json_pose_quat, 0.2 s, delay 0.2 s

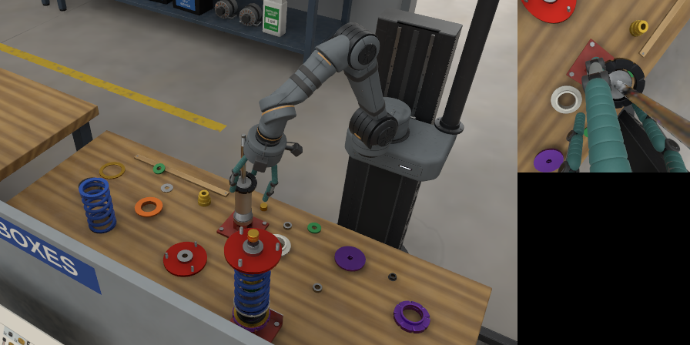R 478 -235 193, -4 -25 -97, -15 -95 26, 91. Base. Camera 1413 295 1159, -67 -36 -65, -49 87 2
{"arm": {"position": [0.478, -0.235, 0.193], "rotation": [0.128, 0.989, -0.079, -0.010], "gripper": 0.091}, "base": [0.000, 0.000, 0.000]}

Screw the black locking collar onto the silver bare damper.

{"arm": {"position": [0.478, -0.237, 0.187], "rotation": [0.130, 0.988, -0.079, -0.010], "gripper": 0.089}}
